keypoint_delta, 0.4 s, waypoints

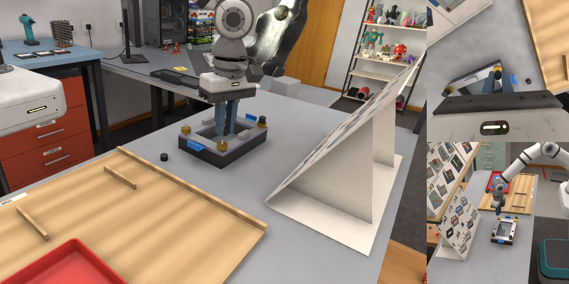R 40 271 568, 0 100 0, -86 0 -51, 15. Base. Camera 369, 3 47 88, 100 -6 0

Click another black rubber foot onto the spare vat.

R498504504495500497505500503 B499500500
